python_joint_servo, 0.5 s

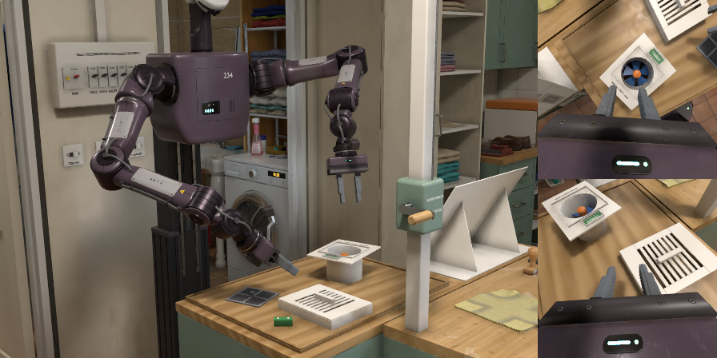R joints 31 40 -48 78 -45 4 -150, 553 -106 99, 31 71 -63, 91 -41 -1, 37. L joints 105 44 -120 106 -55 -4 -65, 522 162 229, 25 -13 -96, -58 -81 -4, 35. Torso joints 915. Base. Camera 1708 -1192 648, -74 65 -20, 66 75 -2
right.servo_j([0.534, 0.703, -0.842, 1.358, -0.778, 0.075, -2.612])
right.gripper.move(0.037)
left.servo_j([1.833, 0.760, -2.089, 1.854, -0.952, -0.075, -1.137])
left.gripper.move(0.035)
torso.move(0.915)
base.move(0.000, 0.000, 0.000)

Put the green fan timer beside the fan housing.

right.servo_j([0.603, 0.758, -0.817, 1.180, -0.782, 0.102, -2.564])
left.servo_j([1.953, 1.046, -2.004, 2.116, -0.984, -0.229, -0.920])
